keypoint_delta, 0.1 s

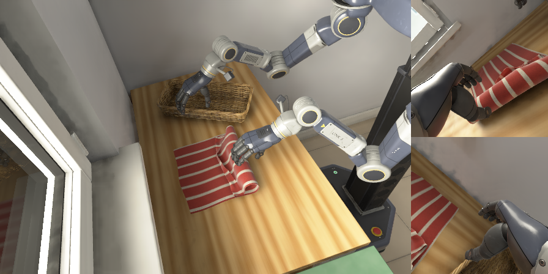R -125 708 776, -13 99 -5, -92 -14 -37, 84, tips 15 -3 124, 21 96 125, 4 96 125, -13 97 122, -27 94 107. L 44 747 566, -29 95 -6, 94 30 16, 59, tips 15 -10 124, 21 -84 125, 4 -84 125, -12 -85 122, -27 -87 109. Base. Camera 1685, -9 75 66, 99 12 0

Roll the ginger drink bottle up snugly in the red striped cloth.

R491496517497504498487496502t500500500i500500500m500500500r500500500l499503499 L534512536477500495477480485t500500500i500500500m500500500r500500500l500500500 B500500500
